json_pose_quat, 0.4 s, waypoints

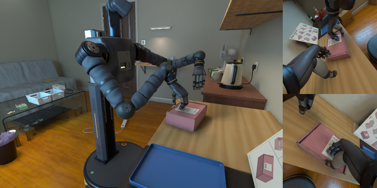R 458 51 835, -15 10 -98, 99 0 -15, 24, tips 15 27 125, 21 66 125, 4 65 125, -13 68 122, -27 69 109. L 504 235 906, 2 -7 -100, -23 97 -7, 63, tips 15 -8 124, 21 -86 125, 4 -85 125, -12 -86 122, -28 -88 109. Base. Camera 683 -730 1154, -50 81 -31, 86 52 -1
{"right": {"position": [0.458, 0.051, 0.835], "rotation": [0.088, -0.707, -0.702, 0.018], "gripper": 0.024, "thumb": [0.015, 0.027, 0.125], "index": [0.021, 0.066, 0.125], "middle": [0.004, 0.065, 0.125], "ring": [-0.013, 0.068, 0.122], "little": [-0.027, 0.069, 0.109]}, "left": {"position": [0.504, 0.235, 0.906], "rotation": [0.004, -0.118, 0.992, -0.036], "gripper": 0.063, "thumb": [0.015, -0.008, 0.124], "index": [0.021, -0.086, 0.125], "middle": [0.004, -0.085, 0.125], "ring": [-0.012, -0.086, 0.122], "little": [-0.028, -0.088, 0.109]}, "base": [0.000, 0.000, 0.000]}

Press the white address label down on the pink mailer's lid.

{"right": {"position": [0.462, 0.049, 0.846], "rotation": [0.089, -0.706, -0.702, 0.017], "gripper": 0.025, "thumb": [0.015, 0.026, 0.124], "middle": [0.004, 0.067, 0.125], "little": [-0.028, 0.069, 0.109]}, "left": {"position": [0.503, 0.244, 0.906], "rotation": [0.002, -0.123, 0.992, -0.039], "middle": [0.004, -0.086, 0.126]}}
